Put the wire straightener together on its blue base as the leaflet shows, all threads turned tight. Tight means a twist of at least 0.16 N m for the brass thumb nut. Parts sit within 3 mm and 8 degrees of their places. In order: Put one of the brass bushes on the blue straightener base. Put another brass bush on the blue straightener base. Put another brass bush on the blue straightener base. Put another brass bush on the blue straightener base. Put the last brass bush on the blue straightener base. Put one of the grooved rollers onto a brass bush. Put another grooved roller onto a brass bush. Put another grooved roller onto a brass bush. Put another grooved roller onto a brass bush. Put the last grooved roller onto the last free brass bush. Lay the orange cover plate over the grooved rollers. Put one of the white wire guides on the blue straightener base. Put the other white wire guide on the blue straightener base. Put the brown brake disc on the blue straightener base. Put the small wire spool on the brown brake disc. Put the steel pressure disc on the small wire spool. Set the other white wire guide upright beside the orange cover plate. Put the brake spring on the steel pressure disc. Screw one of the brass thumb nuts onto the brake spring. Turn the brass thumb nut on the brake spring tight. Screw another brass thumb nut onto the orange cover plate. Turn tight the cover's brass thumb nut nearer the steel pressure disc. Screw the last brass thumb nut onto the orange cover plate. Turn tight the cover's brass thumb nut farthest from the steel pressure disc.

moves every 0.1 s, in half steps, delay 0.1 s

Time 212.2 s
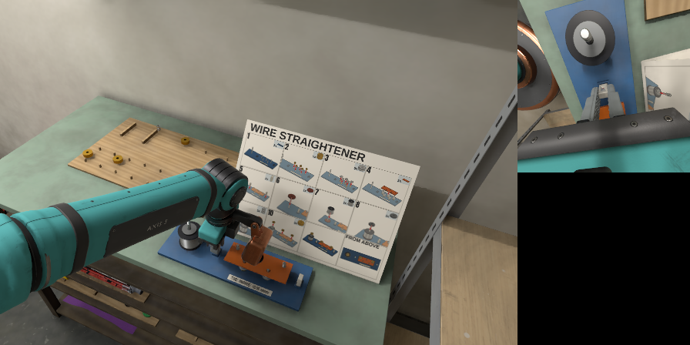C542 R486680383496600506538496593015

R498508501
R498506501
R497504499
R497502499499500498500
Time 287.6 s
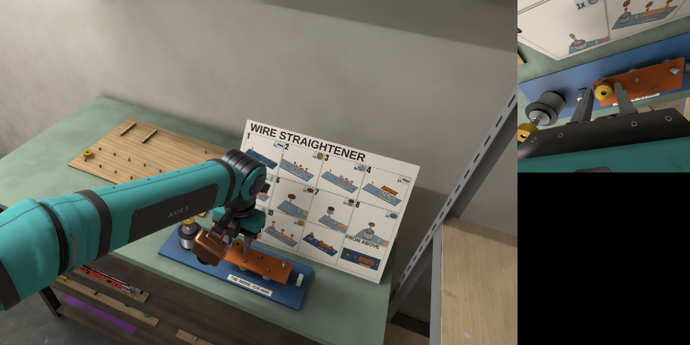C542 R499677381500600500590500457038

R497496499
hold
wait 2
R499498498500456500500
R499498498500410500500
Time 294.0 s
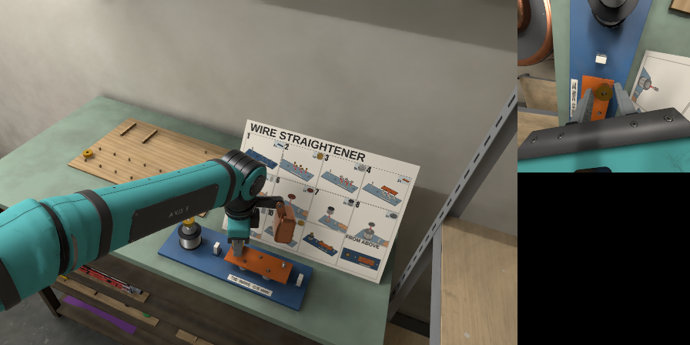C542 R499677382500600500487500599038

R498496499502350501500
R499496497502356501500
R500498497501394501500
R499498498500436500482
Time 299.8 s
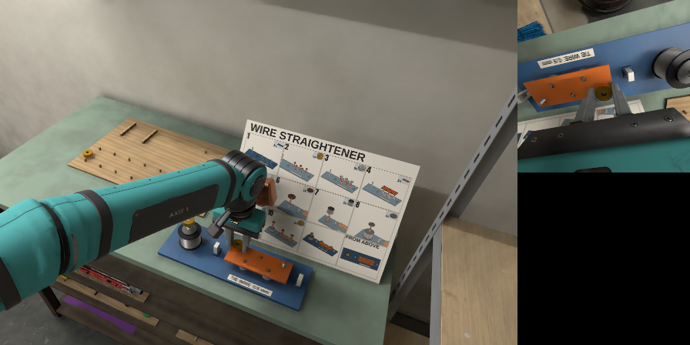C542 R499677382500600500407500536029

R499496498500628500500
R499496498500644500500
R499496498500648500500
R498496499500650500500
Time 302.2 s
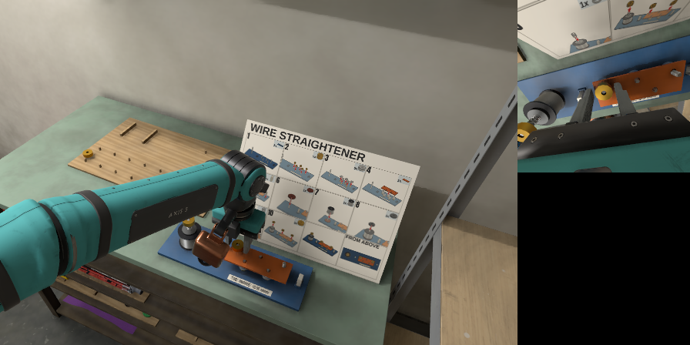C542 R499677382500600500594500466038

R499496498500356500500
R498496498500352500500
R498498498500350500500
R498498499500348500500
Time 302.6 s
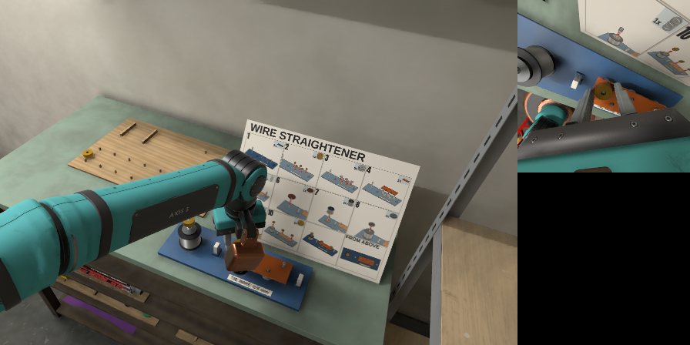C542 R499677382500600500592500538038

R498498499500348500500
R498498499501348498500
R497498497502348499500
R498498496502348499500
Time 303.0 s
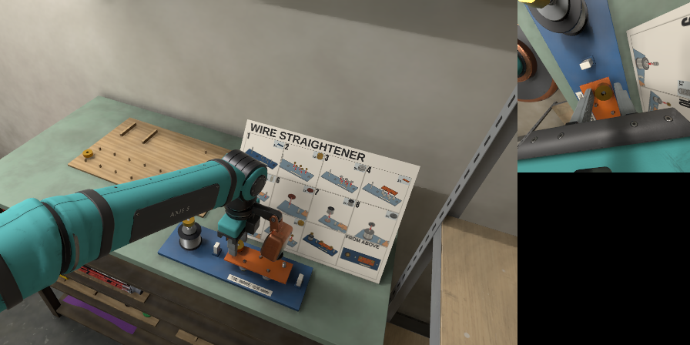C542 R499677382500600500537500593038

R498496499500348500500
R498496498500348500500
R498496498500348500500
R499498497502350501500
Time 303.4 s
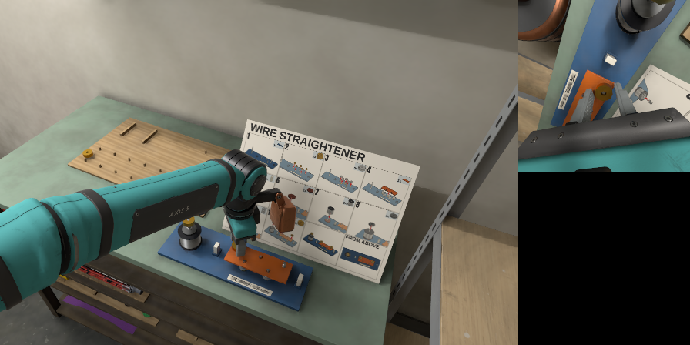C542 R499677382500600499458500591038

R499498497502356501500
R499498499501394501500
R499498498502436499482
hold
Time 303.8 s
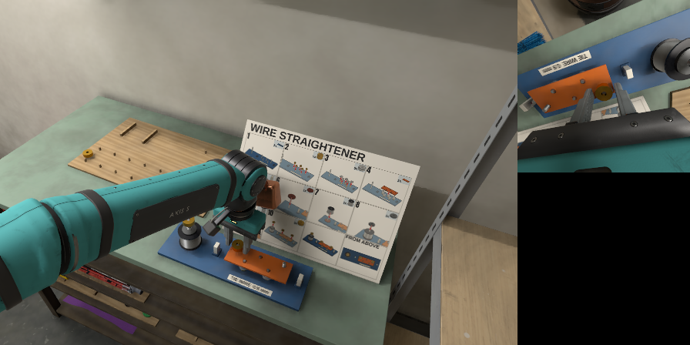C542 R499677382500600500410500543038

hold
R499496498500498500500
hold
hold
hold
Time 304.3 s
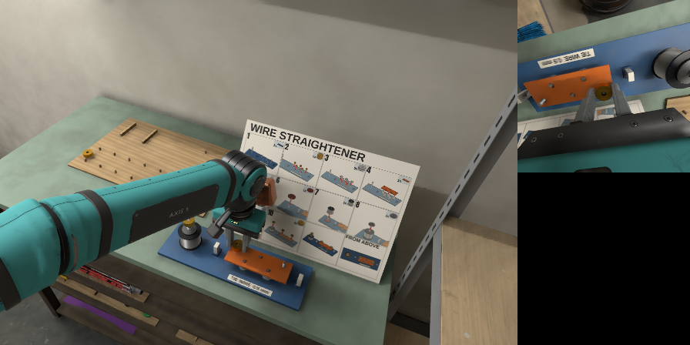C542 R499677382500600500407500536029

R497498499500544500500
R497498499500590500500
R499498498500628500500
R499498498500644500500
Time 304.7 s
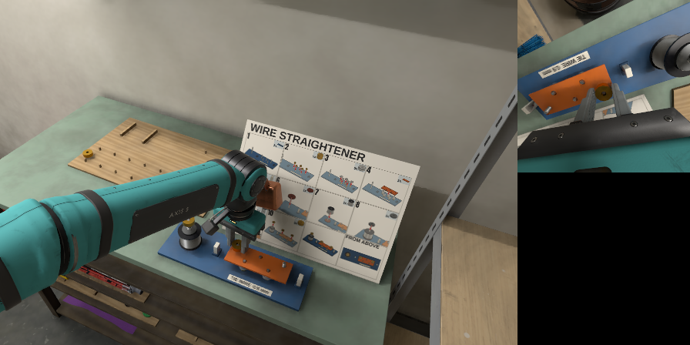C542 R499677382500600500419500558029

R499498498500648500500
R498498499500650500500
R499498497500650500500
R499498498500652500500
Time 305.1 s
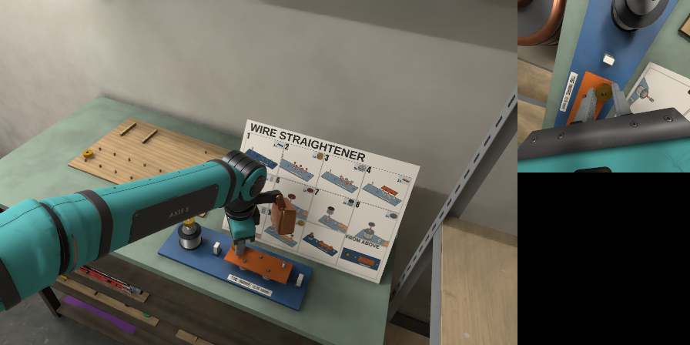C542 R499677382500600500483500599029

R498498498500652500500
R500498498500652500500
R499498496500652500500
R498498497500652500500
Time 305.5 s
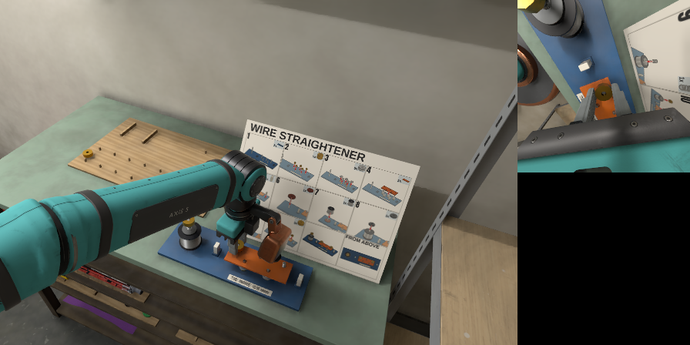C542 R499677382500600500559500581029

R497498497500652500500
R498498496500652500500
R499498497500652500500
R499498498500644502500
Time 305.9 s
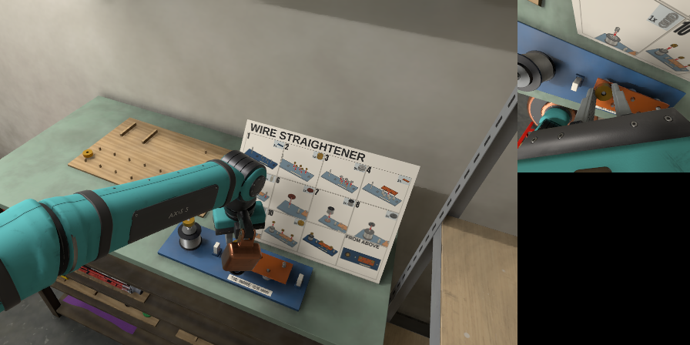C542 R499677382500600500599500513029

R498498496500606502500
R497498496500564500510
R497498497500528500509
hold
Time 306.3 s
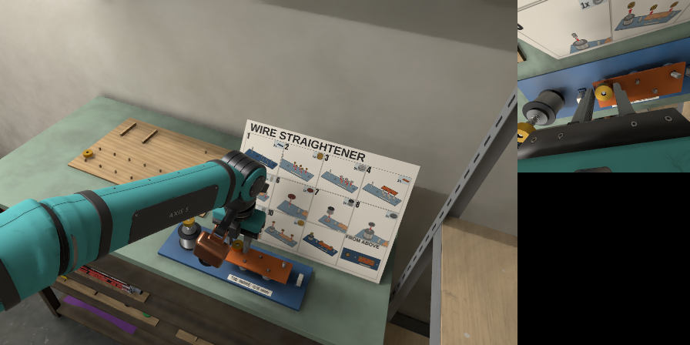C542 R499677382500600500591500459039

hold
hold
R499496498
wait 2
R499498498500456500500
R499498498500410500500
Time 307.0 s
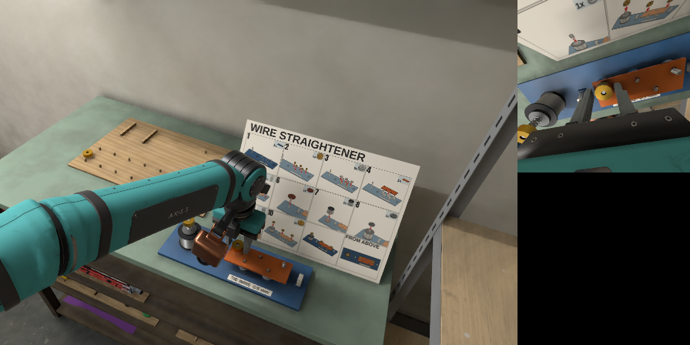C542 R499677382500600500590500457038

R499498498500372500500
R498498499500356500500
R498498498500352500500
R498498498500350500500
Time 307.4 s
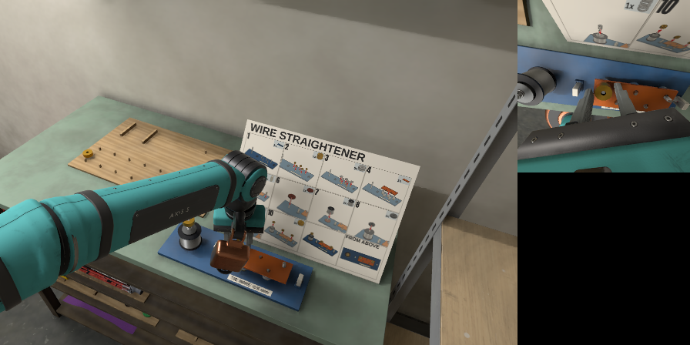C542 R499677382500600500600500509038

R498496499501348498500
R498496499501348498500
R498496499501348498500
R497498497500348500500
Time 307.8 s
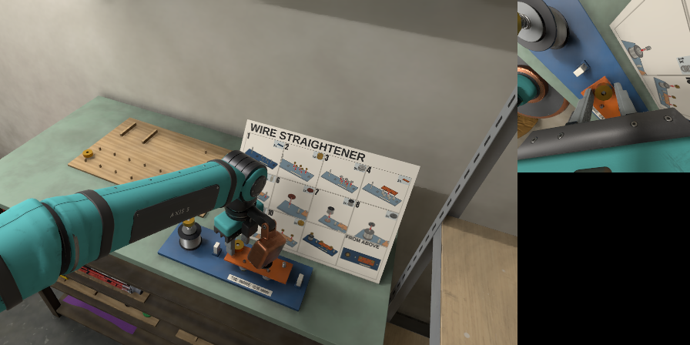C542 R499677382500600500563500578038

R498498496500348500500
R498498499500348500500
R498498498502348500500
R498498498502350500500
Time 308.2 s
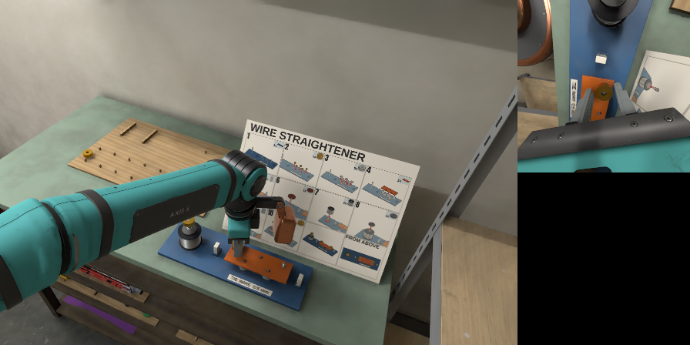C542 R499677382500600500487500599038

R499498497502350501500
R498496499500356500500
R499496499501392499500
R499496498502436499482
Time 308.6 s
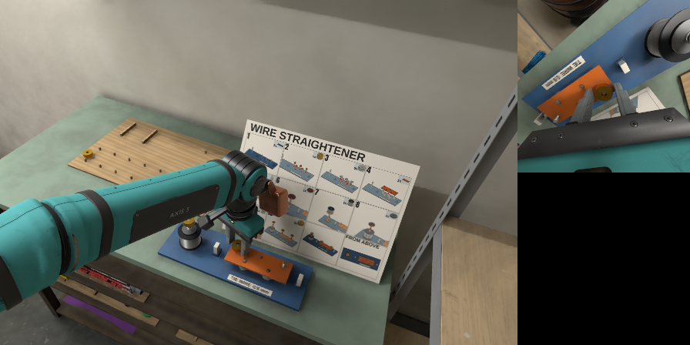C542 R499677382500600500420500561038

hold
hold
hold
hold
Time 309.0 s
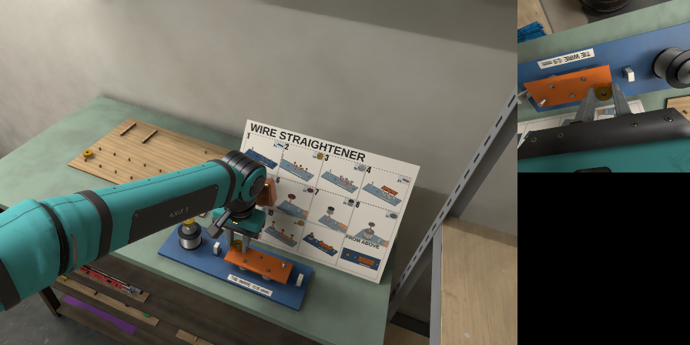C542 R499677382500600500407500536029

R497498499500500500500
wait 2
R499498498500546500500
R499498498500592500500
R499498498500630500500
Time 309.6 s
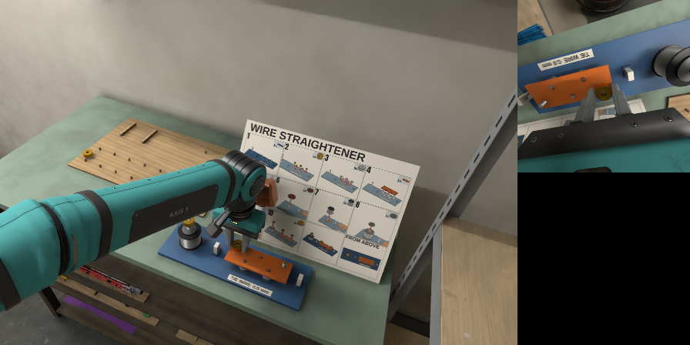C542 R499677382500600500411500545029

R499498498500646500500
R499498498500650500500
R498498499500654500500
R499498497500654500500
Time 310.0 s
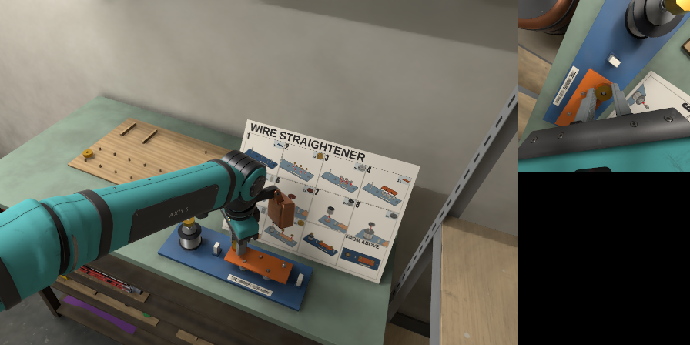C542 R499677382500600500465500594029

R499498498500654500500
R498498498500654500500
R500498498500656500500
R499498496500656500500
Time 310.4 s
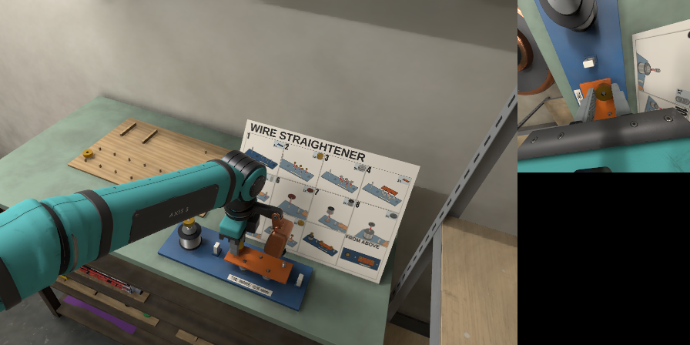C542 R499677382500600500545500590029

R498498497500654500500
R499498496500644500500
R498498496500630500500
R499498497500608500500
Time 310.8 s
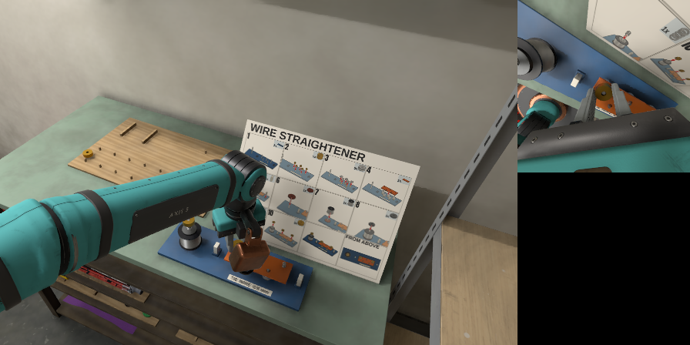C542 R499677382500600500595500530029

R499498498500584500500
R498498496500554500500
hold
hold
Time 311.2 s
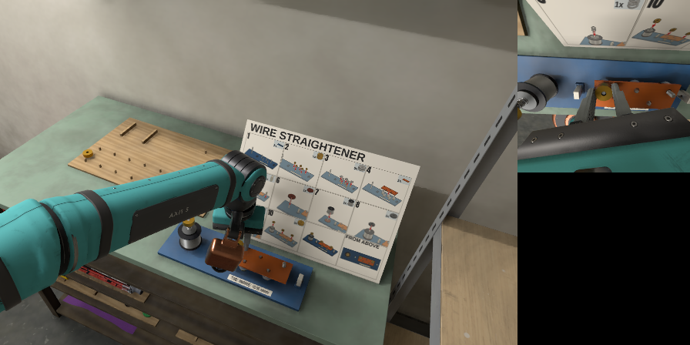C542 R499677382500600500599500488029

hold
hold
hold
R497498496498514500500
R497498496498526500500
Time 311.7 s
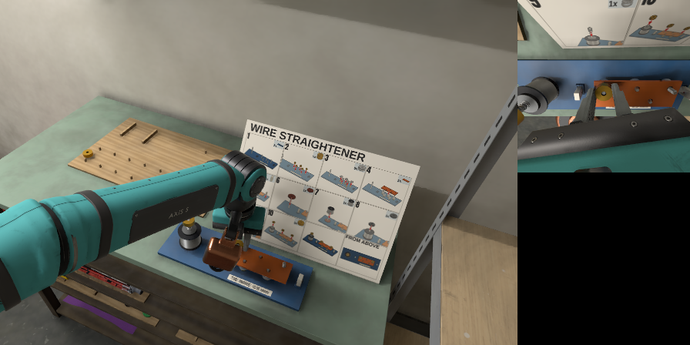C542 R499677382500600501599500485029

R497498496498526500500
hold
hold
hold
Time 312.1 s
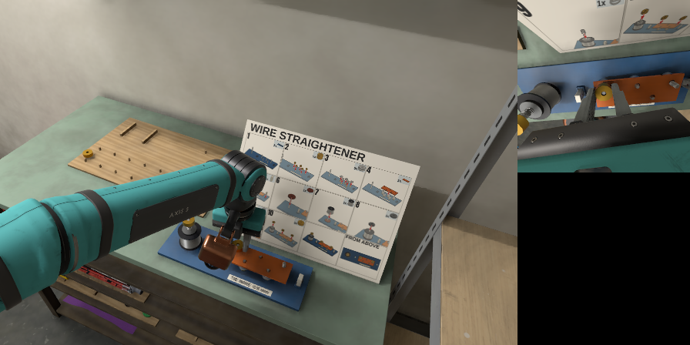C542 R499677382500600500597500474029

hold
hold
R497498497500500500510
R497498497500500500509
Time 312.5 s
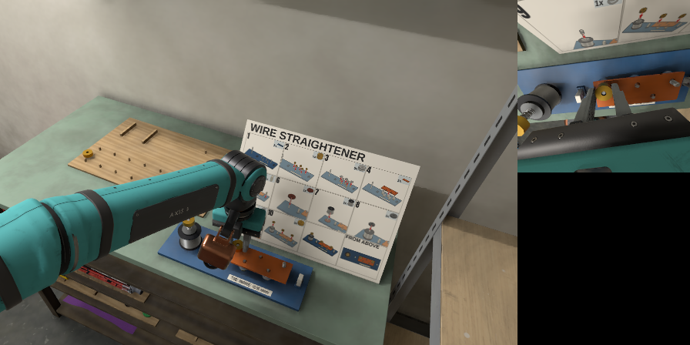C542 R499677382500600500596500473030

hold
hold
R498486501
R496466501
R485448515500498500500
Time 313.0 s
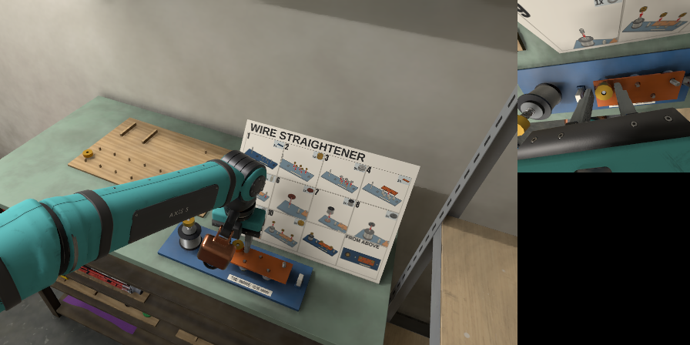C542 R499677382500600500596500473038

R465444537500494500500
R442452566500488500500
R421468590500482500500
R409482604500478500500
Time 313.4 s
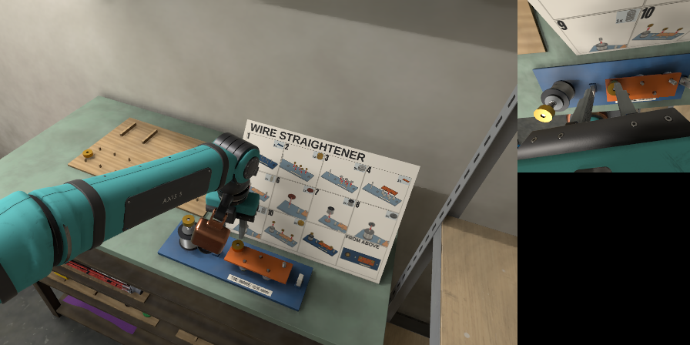C542 R494670388500600500597500476038

R402494607500476500500
R395500607502472502503
R390504604502470502500
R387506600502468502500
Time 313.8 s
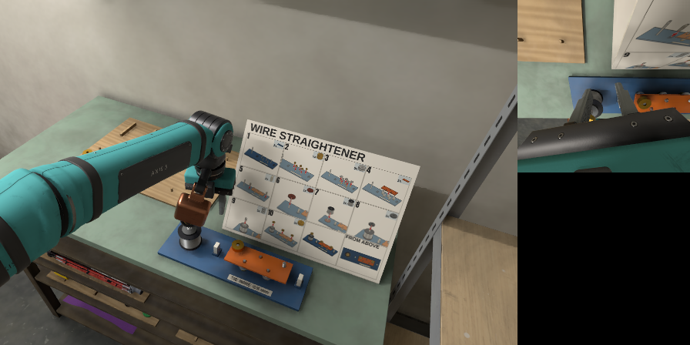C542 R479668404500600499599499489041

R383506596500468502500
R379506593500468500500
R375506588502466500500
R373506586502464500503
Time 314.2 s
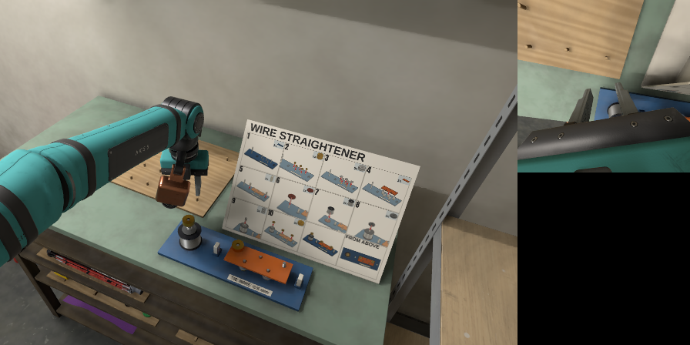C542 R462670419501600499600500505041

R372506583502464502500
R371506581500464502500
R371506580500464502500
R368506578502464502500
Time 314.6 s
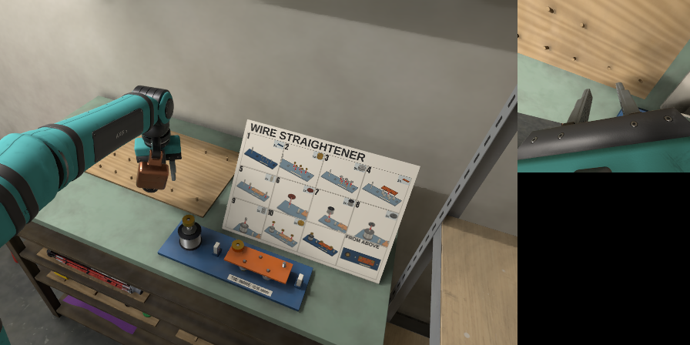C542 R443671432501600499597500524044

R368506577501464502500
R369506576502464501500
R368508575502464501500
R368508574502466501500
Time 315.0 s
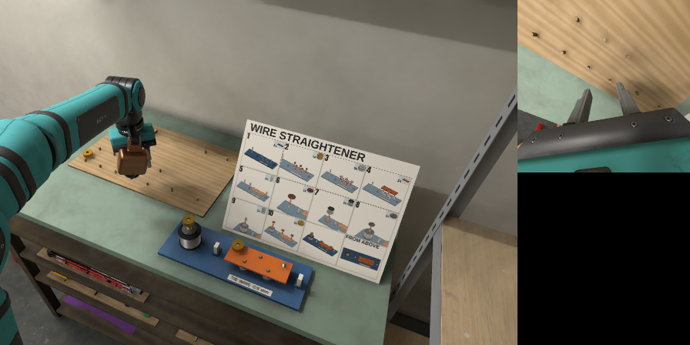C542 R423672444501600500591500541044

R369506574501468503500
R369506575499468502500
R368508573499470502500
R369510572500472500500
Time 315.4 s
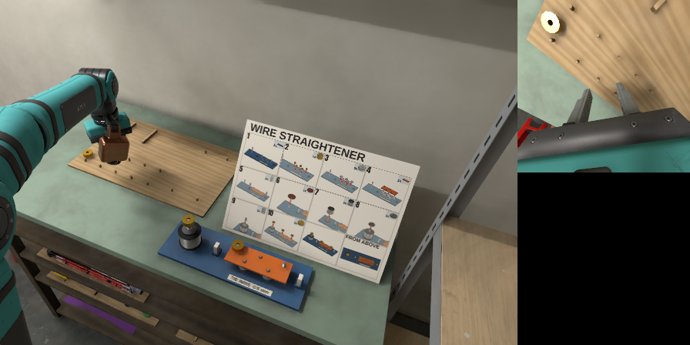C542 R403673456500600499582500557044

R374514570502474501500
R386518563502478501500
R403524555502482501500
R426526542502488501500
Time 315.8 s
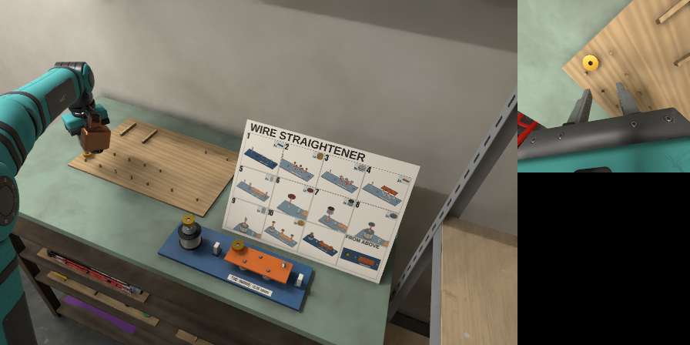C542 R384676466501600499574500567044

R450526528501492501500
R472522515
hold
R496506501
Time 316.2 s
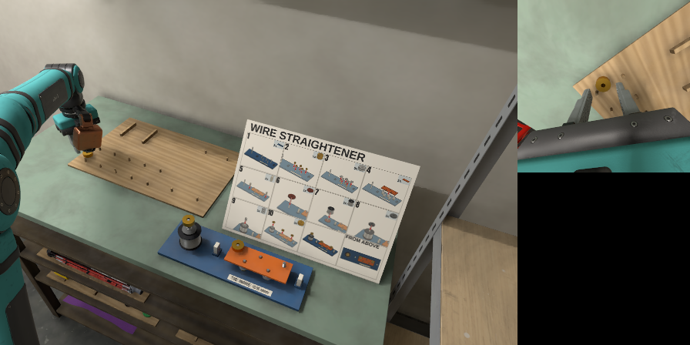C542 R376680471500600500571500570044

hold
hold
hold
hold
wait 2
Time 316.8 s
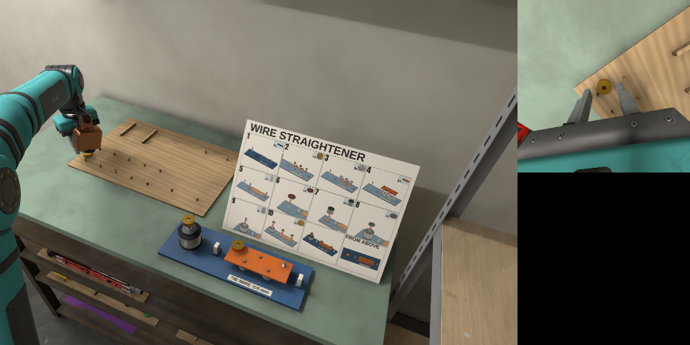C542 R376681471500600500571500570044

R504496499
hold
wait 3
R501510499500498500500
R501524499
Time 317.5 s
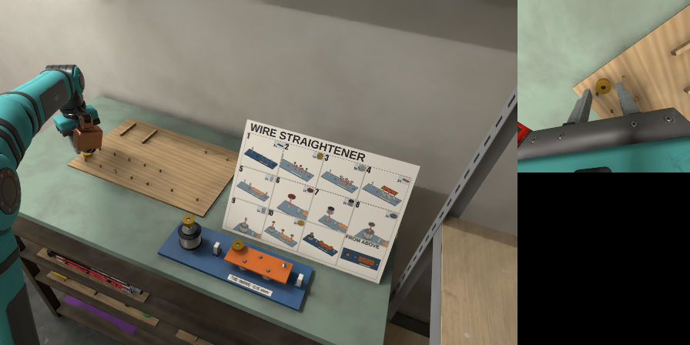C542 R376680471500600500571500570044

R501530499
R501526499
R500516497
hold
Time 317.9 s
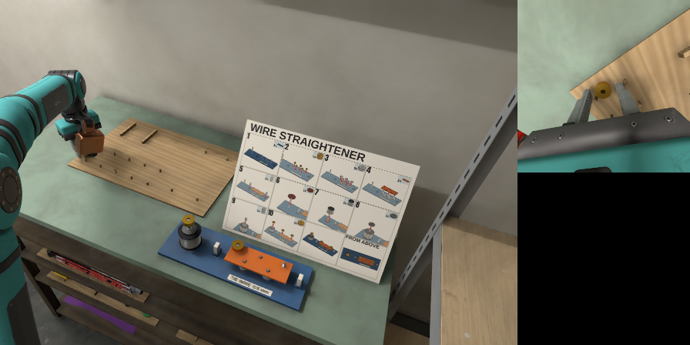C542 R376685471500600500570500571044

hold
R501498499
R501498499500500500475
hold
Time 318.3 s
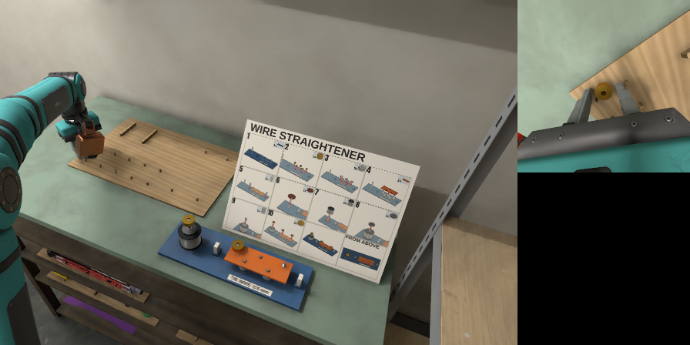C542 R376686471500600500570500571044

hold
hold
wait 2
R504470496500498500500
R513444490500496500500
